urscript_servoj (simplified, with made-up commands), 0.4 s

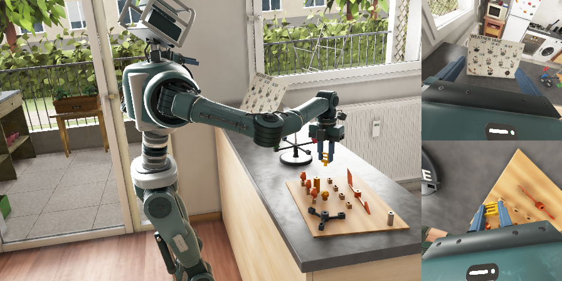R joints 70 39 -66 74 -108 95 -4, 556 -275 92, 0 0 -100, 57 -82 0, 26. L joints -41 44 96 118 104 -73 159, 275 554 371, 95 -7 -29, -7 -100 -1, 110. Torso joints 483. Base. Camera -75 -1347 612, 19 92 -33, 97 -23 -9
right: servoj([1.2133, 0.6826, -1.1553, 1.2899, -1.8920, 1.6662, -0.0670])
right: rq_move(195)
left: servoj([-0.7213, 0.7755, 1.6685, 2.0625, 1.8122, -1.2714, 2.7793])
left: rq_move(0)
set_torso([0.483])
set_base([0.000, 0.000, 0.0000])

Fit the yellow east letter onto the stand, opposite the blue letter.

right: servoj([1.2453, 0.6583, -1.1835, 1.2881, -1.8748, 1.6783, -0.3452])
right: rq_move(254)
